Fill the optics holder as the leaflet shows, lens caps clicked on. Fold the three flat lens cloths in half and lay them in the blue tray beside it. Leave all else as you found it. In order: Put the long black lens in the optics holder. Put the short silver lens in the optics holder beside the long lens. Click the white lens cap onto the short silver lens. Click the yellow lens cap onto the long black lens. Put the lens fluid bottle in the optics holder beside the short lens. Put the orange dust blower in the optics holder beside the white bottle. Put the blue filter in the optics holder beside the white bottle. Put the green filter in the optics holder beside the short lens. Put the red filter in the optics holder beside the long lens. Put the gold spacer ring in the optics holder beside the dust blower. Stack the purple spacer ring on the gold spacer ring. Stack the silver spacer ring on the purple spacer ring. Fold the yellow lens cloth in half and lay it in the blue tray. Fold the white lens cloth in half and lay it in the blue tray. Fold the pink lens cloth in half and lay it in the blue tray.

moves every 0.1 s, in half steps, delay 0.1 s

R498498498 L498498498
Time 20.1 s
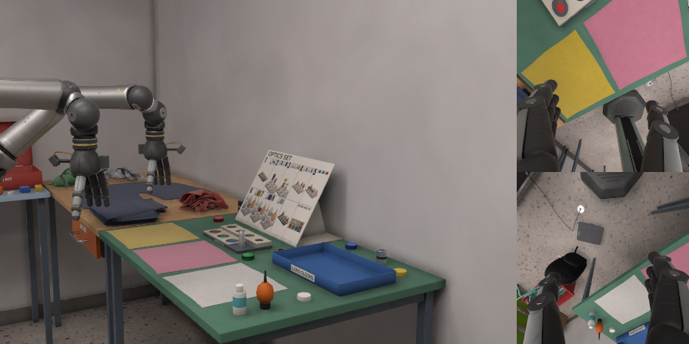C510 R391588611499600499510501600126t500425645i523574647m500574647r477574647e321514577 L416595716499600500490500400126t500576645i523426647m500426647r477426647e342524730

R498494498 L498494498
R498482498e505486503 L496482499e505486495
R498466498e504468501 L496464499e504468497
R496452501e503458504 L496452499e505458493
R496444499e502456510 L496444499e506458485
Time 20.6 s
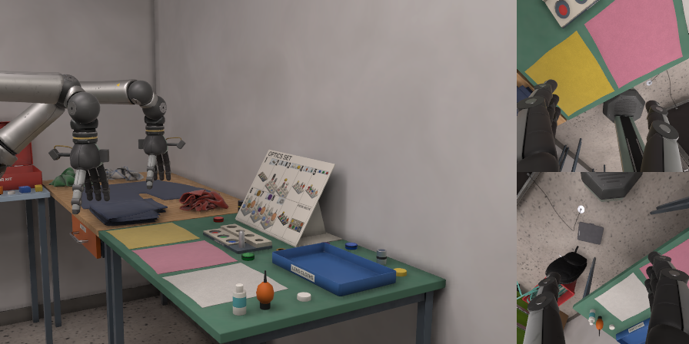C510 R391582611499600499510501599126t500425645i523574647m500574647r477574647e321508577 L416588716499600500490500400126t500576645i523426647m500426647r477426647e342518730

R498450498e503458508 L498450500e506460489
R498456498e505460505 L498454500e505460493
R498460500e505462503 L498460498e505462495
R498458500e505462503 L498458498e505462495
R496462499e506462501 L496462499e506464497
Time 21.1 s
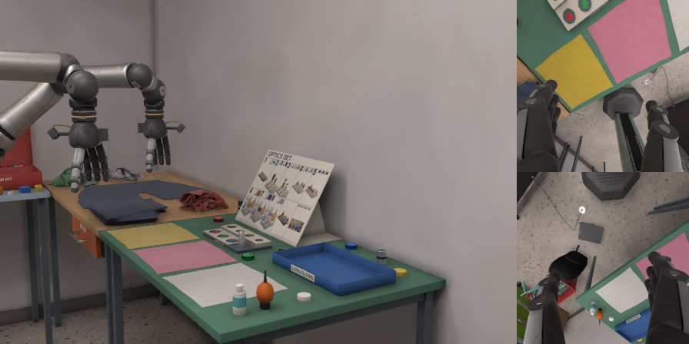C510 R391569611499600499510501600126t500425645i523574647m500574647r477574647e320496578 L416576716499600500490500400126t500576645i523426647m500426647r477426647e342506729

R496472499e507468495 L496472499e507468503
L498488498
hold
R500500498
hold
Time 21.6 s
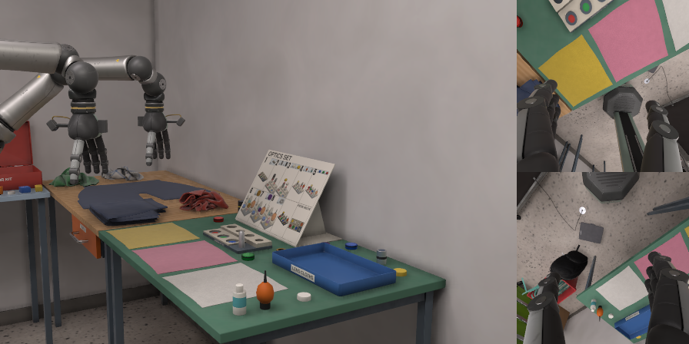C510 R391566611499600499510501600126t500425645i523574647m500574647r477574647e321492577 L417573716499600500490500400126t500576645i523426647m500426647r477426647e342502730

hold
B501500501
B505500507
B513501519
B523502531
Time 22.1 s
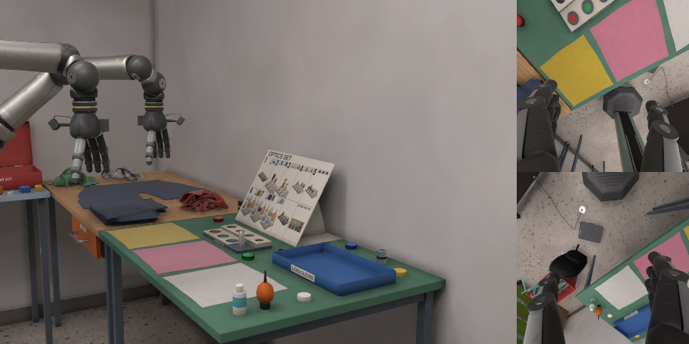C510 R394565614500600500507500600126t500425645i523574647m500574647r477574647e326492578 L416572720499600500493500400126t500576645i523426647m500426647r477426647e343502732

B531504542
B538505553
B543506561
B547506566
B551507572
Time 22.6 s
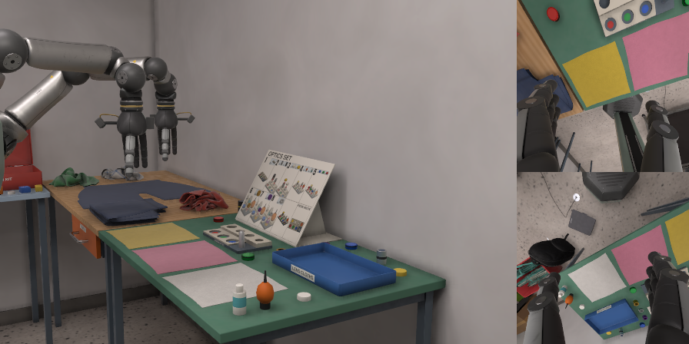C510 R421566644499600499487501599126t500425645i523574647m500574647r477574647e360492595 L421572753499600500513500401126t500576645i523426647m500426647r477426647e346502749

B552507573
B550507571
B549507570
B545506565
B540505556
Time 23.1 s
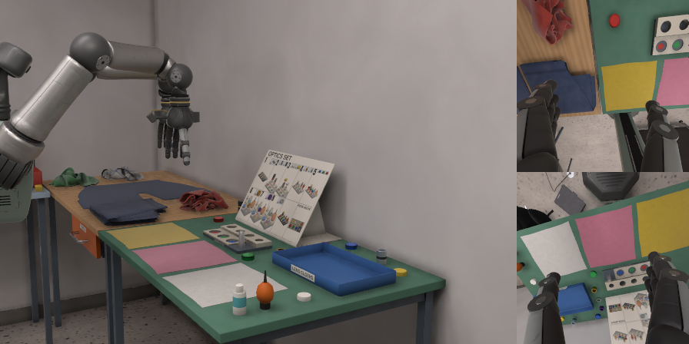C510 R444566691500600499461501592126t500425645i523574647m500574647r477574647e398492627 L416573795499600500539500408126t500576645i523426647m500426647r477426647e344502772

B533504547
B527503537
B518502525
B508501512
hold
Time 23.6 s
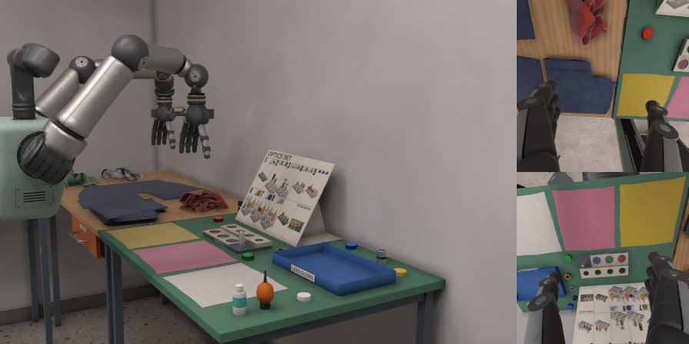C510 R450566714500600499450501587126t500425645i523574647m500574647r477574647e412491645 L410573815499600499550500413126t500576645i523426647m500426647r477426647e341502782

hold
hold
hold
hold
hold
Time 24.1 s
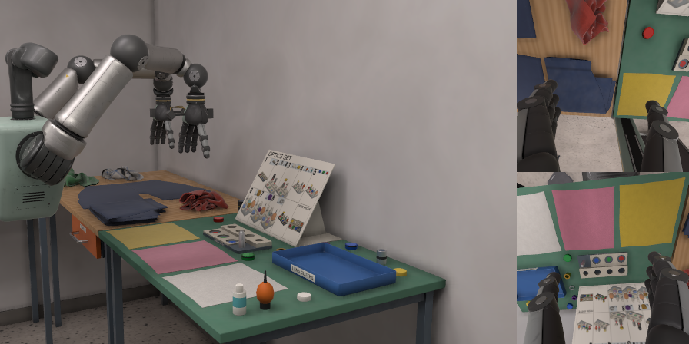C510 R450566713500600499451501587126t500425645i523574647m500574647r477574647e412492645 L410573814499600500549500413126t500576645i523426647m500426647r477426647e341502782

hold
hold
hold
hold
B505499500
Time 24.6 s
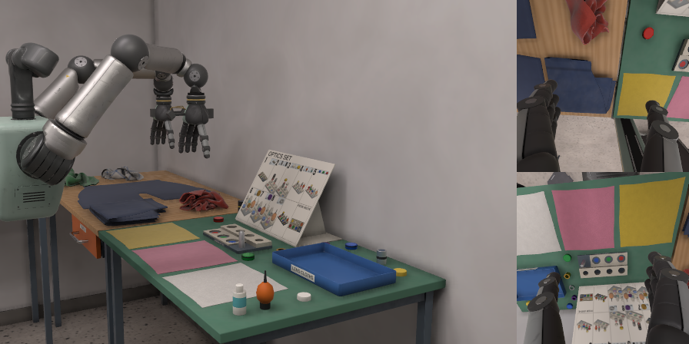C510 R450566713500600499451501587126t500425645i523574647m500574647r477574647e412492645 L410572814499600500549500413126t500576645i523426647m500426647r477426647e341502782

B515496500
B524494501
B526493501
B520495501
hold
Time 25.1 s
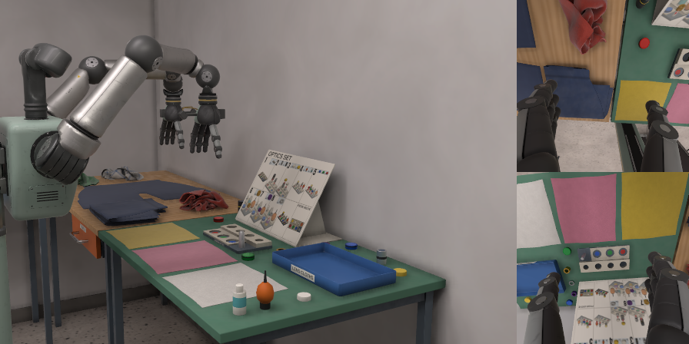C510 R462567717499600499450501587126t500425645i523574647m500574647r477574647e423492648 L421573817498600499550500413126t500576645i523426647m500426647r477426647e352502785

hold
B500500500
B502499500
B503499500
B504499500
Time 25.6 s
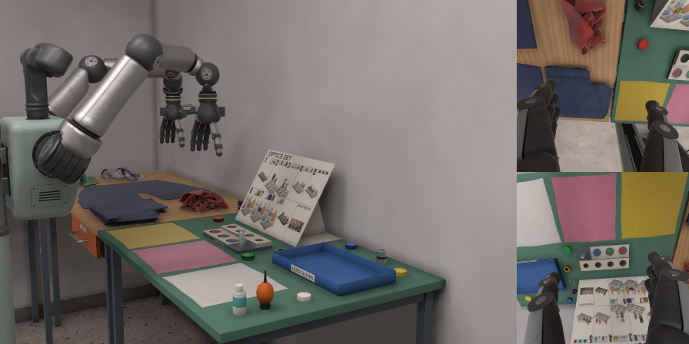C510 R461566716500600499450501587126t500425645i523574647m500574647r477574647e424492648 L420572817499600500550500413126t500576645i523426647m500426647r477426647e352502785

B506498500
B507498500
B507498500
B507498500
B508498500
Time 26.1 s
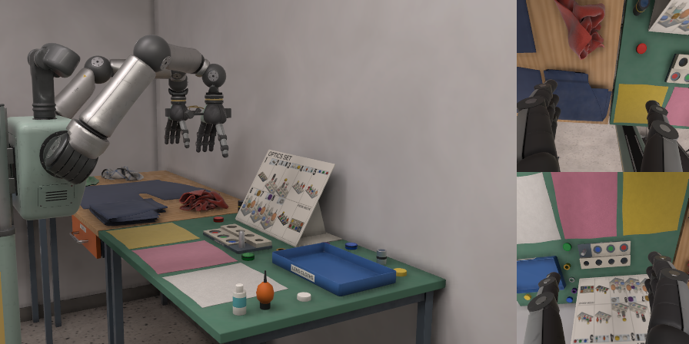C510 R464565717500600499450501587126t500425645i523574647m500574647r477574647e427492649 L424572818499600500550500413126t500576645i523426647m500426647r477426647e356502786

B508498500
B509498500
B509498501
B509498501
B510497500
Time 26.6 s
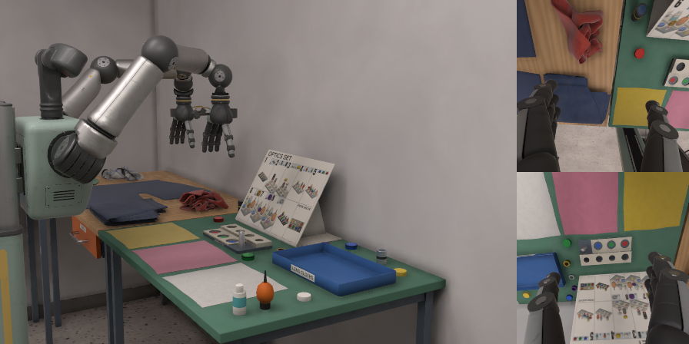C510 R469566719500600499450501587126t500425645i523574647m500574647r477574647e432492650 L428572819499600500550500413126t500576645i523426647m500426647r477426647e360502787

B511497500
B511497500
B510497500
B510497500
B510498501
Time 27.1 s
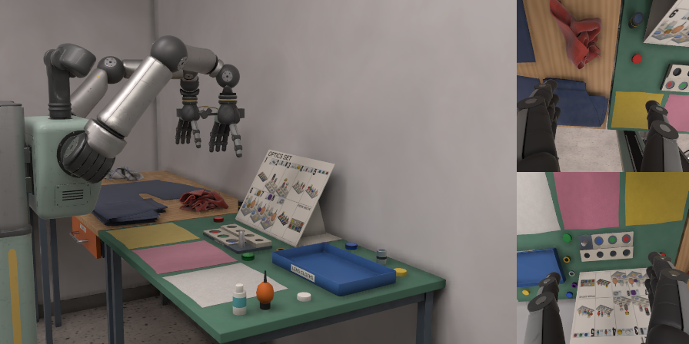C510 R475566720500600499450501587126t500425645i523574647m500574647r477574647e438492652 L434573821499600500550500413126t500576645i523426647m500426647r477426647e366502789

B510498501
B510497500
B510497500
B509498500
B509498500
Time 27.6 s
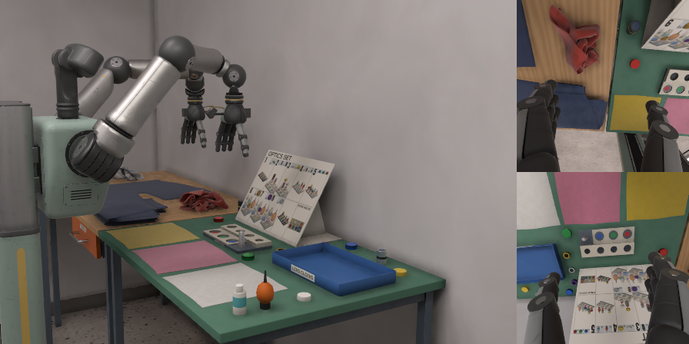C510 R480566722500600499450501587126t500425645i523574647m500574647r477574647e443492653 L439572823499600500550500413126t500576645i523426647m500426647r477426647e371502790

B508498500
B507498501
B506498501
B506498500
B506499500
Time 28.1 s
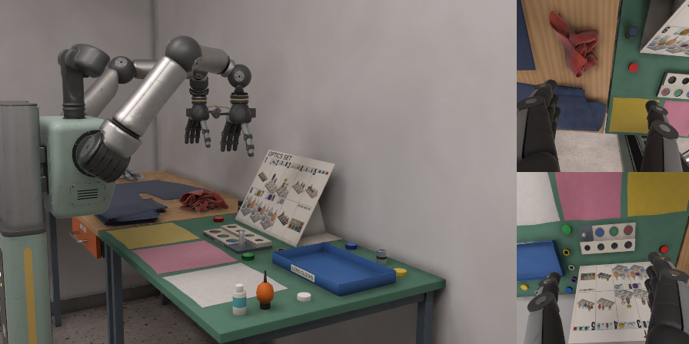C510 R484566723500600499450501587126t500425645i523574647m500574647r477574647e447492654 L443572824499600500550500413126t500576645i523426647m500426647r477426647e375502791

B505499500
B503499500
B502499500
B502500500
hold
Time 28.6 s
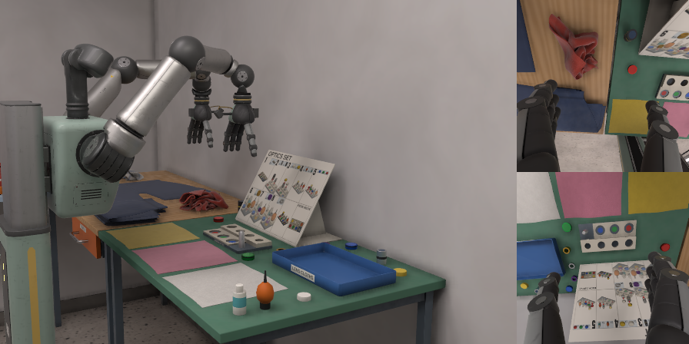C510 R486566724500600499450501587126t500425645i523574647m500574647r477574647e449492655 L445572824499600500550500413126t500576645i523426647m500426647r477426647e376502792

hold
hold
hold
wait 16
Li500497499r500497499
Li500489495r500489495
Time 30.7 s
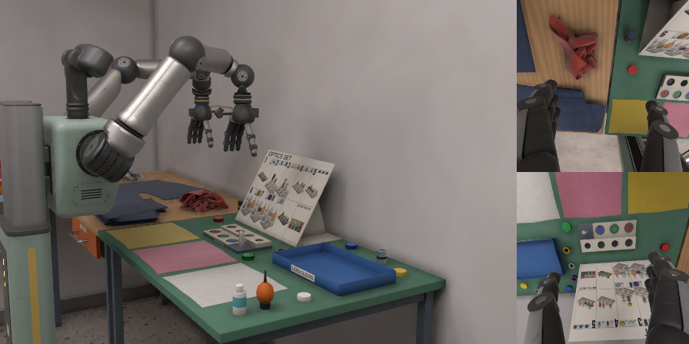C510 R486566724500600499450501587126t500425645i523574647m500574647r477574647e449492655 L445572824499600500550500413126t500576645i523425646m500426647r477425646e376502792

Li500480489r500480489
Li500481489r500481489
Li500484489r500484489
Li500489491r500489491
hold
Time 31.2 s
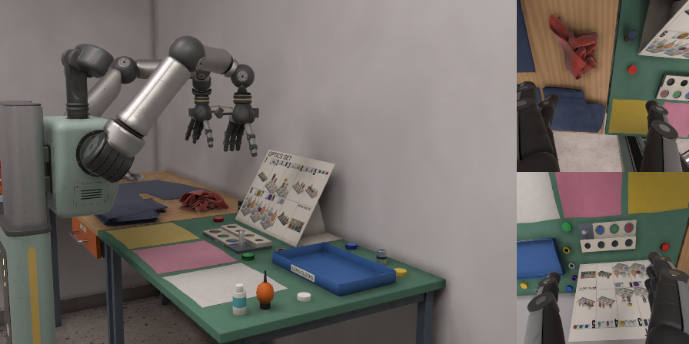C510 R486566724500600499450501587126t500425645i523574647m500574647r477574647e449492655 L445572824499600500550500413126t500576645i523401632m500426647r477401632e376502792

hold
hold
Ri500503499r500503499
Ri500512495r500512495
Ri500518491r500518491
Ri500518490r500518490
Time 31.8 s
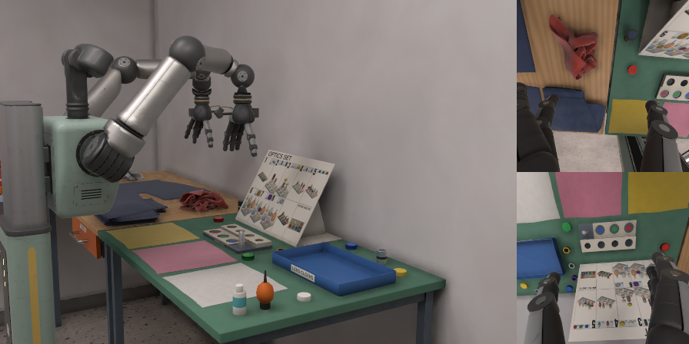C510 R486566724500600499450501587126t500425645i523585642m500574647r477585642e449492655 L445572824499600500550500413126t500576645i523397629m500426647r477397629e376502792

Ri500518487r500518487
hold
Ri500506494r500506494
Ri500503497r500503497
Rt500501500 Lt500499500m500501500
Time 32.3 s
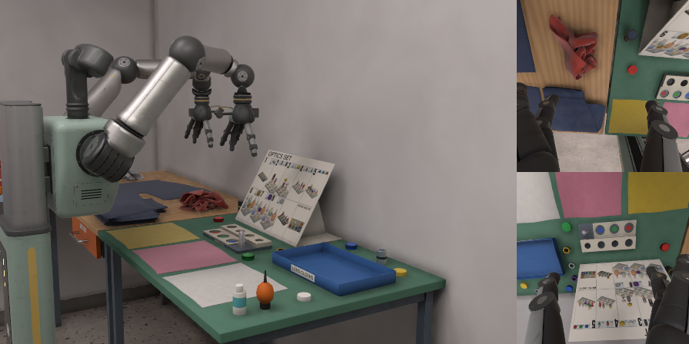C510 R486566724500600499450501587126t500424645i523601630m500574647r477601630e449492655 L445572824499600500550500413126t500576645i523397629m500426647r477397629e376502792

R503502495t500504500m500496500 L499500496500498500500t500496500m500504500
R508504490502500498500t500507500m500493500 L502502498500494500500t500493500m500508500
R520510484t500510500m500490500 L504506497500488500500t500491500m500509500e515504493
R531514478501502496500t500511500m500490500 L506508497498480500500t500490500m500510500
R540520473503502493500t500509500m500490500 L508510497498474500500t500491500m500510500
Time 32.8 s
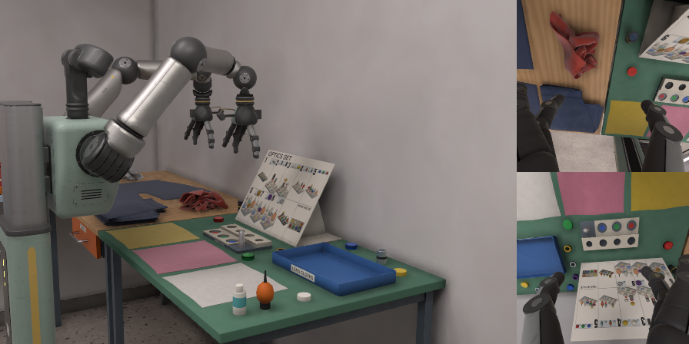C510 R490568721502600500450501587110t500435645i523603629m500563647r477603629e451493653 L446574824499600499558500418111t500566645i523397629m500437647r477397629e378503792

R547524468505502493500t500507499m500490499 L510514498498470500500t500492500m500511500e524512498
R551526465505502493500t500506499m500489499 L512516498498470502500t500494500m500511500e526514496
R551526465503502491500t500506500m500489500 L511516496496468503500t500494499m500511500e526516496
R551524465503502491500t500507500m500489500 L511516496496468501500t500493499m500511500
R549524467505502491500t500508500m500489500 L510516498498468500500t500492499m500511500
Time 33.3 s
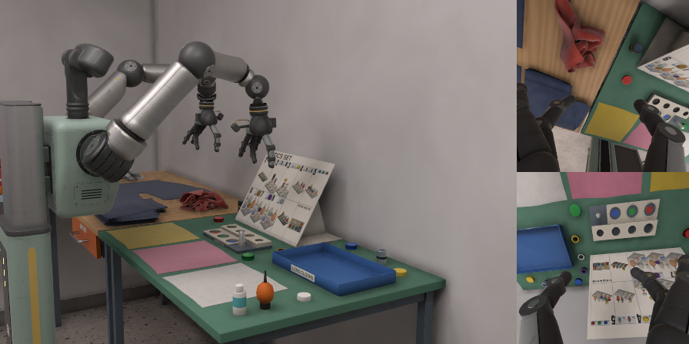C510 R505575713508600503452501588084t500444645i523603629m500546647r477603629e457497645 L449578824498600496579499439084t500555645i523397629m500454647r477397629e383506792

R551524467505504491500t500509500m500489500 L510516498498468500500t500492500m500510500
R549524467505504493500t500509500m500495500e530530476 L510516498498470500500t500491500m500505500e522516496
R551526467505502493500t500509500m500495500e530532476 L510516500498470500500t500491500m500504500e522516496
R553526465503502491500t500509500m500496500e529530479 L510516498496468503500t500491500e522520496
R553524467503502491500t500509500e529534479 L510516498496468501500t500492500e522518498
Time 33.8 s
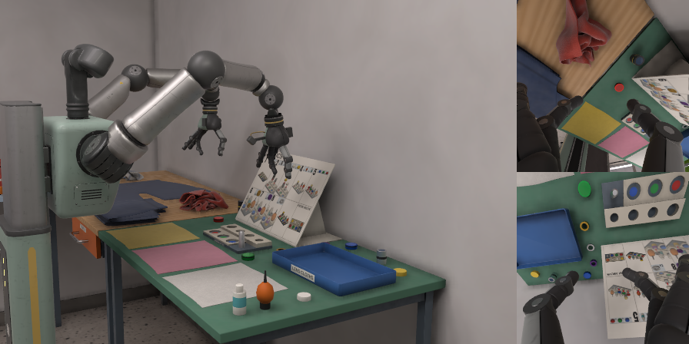C510 R519582704515599507454501589062t500456645i523603629m500536646r477603629e464503637 L453583824498600493594499465063t500544645i523397629m500463647r477397629e386510792

R549526467505502491500t500499500m500499500e527534477 L510516498498468500500t500499500i500501501m500506499r500501501e518516499
R549526465505502491500t500503499i500498501m500492499r500498501e521530480 L510516498498468500500t500500499i500500501m500501500r500500501e516516499
R549524467503502491500i500500501m500499500r500500501e523534482 L510516498498468500500t500498500m500499500e518516499
R549524467503504491500t500505499i500501500m500501500r500501500e526536483 L512518498498468500500t500496500e516518501
R551526467505504491500t500503500e523536482 L514520498496468501500e517522503
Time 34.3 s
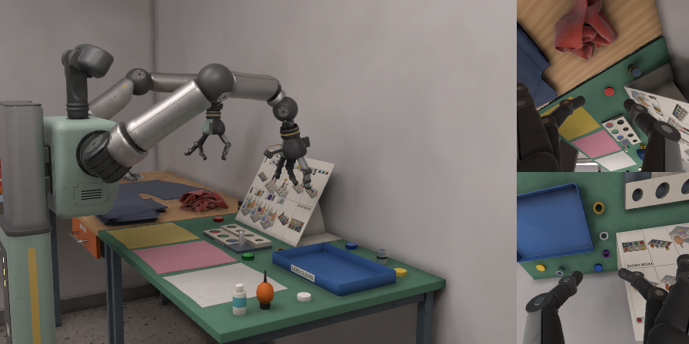C510 R534590696523597509457501590053t500461644i523603629m500532646r477603629e470512630 L457588824500600490600500495057t500540645i523398630m500465647r477398630e389513793

R551524467505502491500t500503500e521538482 L516520497496470499500t500498500i500498498r500498498
R549526467503502493500e520538488 L518520497498470498500i500498498r500498498
R549524467505502491500i500501499r500501499e520538488 L519522495498468498500e513522506
R551524469505502491500e518538487 L521522494497468496500e511518506
R549524467505502491500e517536491 L519522495495468497500
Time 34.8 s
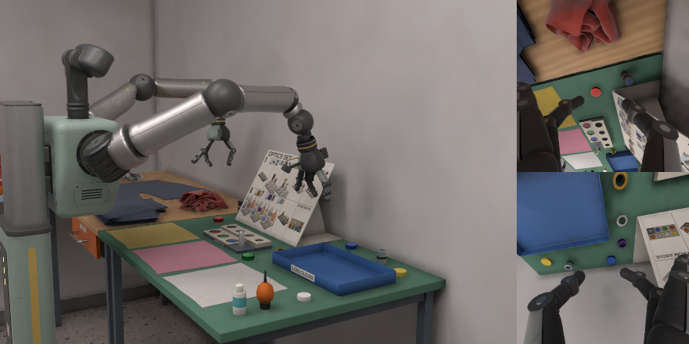C510 R549597687529595513458501591052t500464645i523601631m500534646r477601631e475522624 L463594823504599488597499525056t500538645i523399631m500464647r477399631e391518795

R549524467503502491500e517540491 L522520496495468497500i500497497r500497497
R549524469503502491500e515538493 L520522497498468498500
R549526467505504491500 L520522497498470498500
R549524467505504491500 L519524495497468496500
R549524467503502491500e514540502 L521522494497468496500
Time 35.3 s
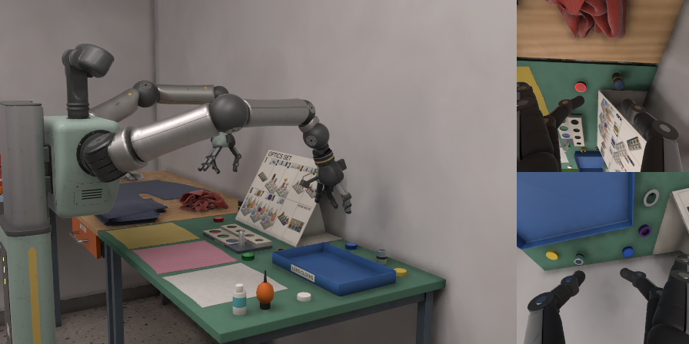C510 R563605679536592515461500592052t500464645i523601631m500534646r477601630e478530621 L470601822510599487585498553056t500538645i523399631m500464647r477399631e393525798

R548522470503502491500 L520520497497470496500
R549526469505502493500 L521522494496470499500
R546524472505502493500 L522522496496468499500
R542524474503502493500 L521524494497468496500
R533524482501502494500 L519522495497468496500
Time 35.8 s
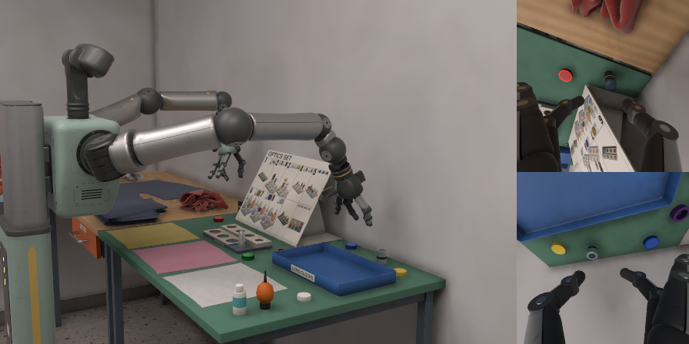C510 R577612671542589517462500593052t500464645i523601631m500534646r477601631e481539621 L477607821515598488565499576056t500538645i523399631m500464647r477399631e395532799

R525524490 L518522497497468496500
R521524494 L518524497498472498500
R518524497 L513524496498476498500
R518524499 L511526494498482498500
R516524499 L506528499498488498500
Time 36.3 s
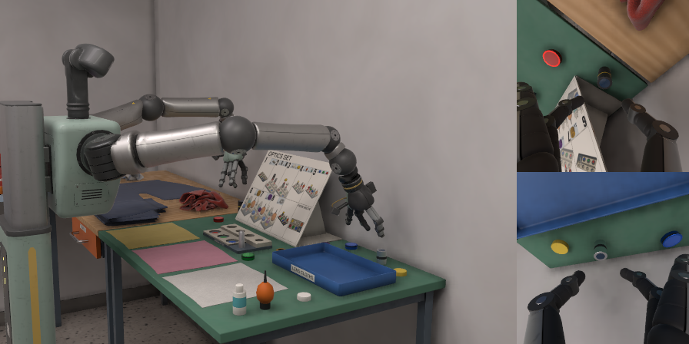C510 R584619670543589517463500593052t500464645i523601631m500534646r477601630e483544627 L482614821519598490545500589056t500538645i523399631m500464647r477399631e397537800

R514522498 L500530500
R512518500 L498524498
R508514499 L496518499
R502508500 L496512499
R500504498
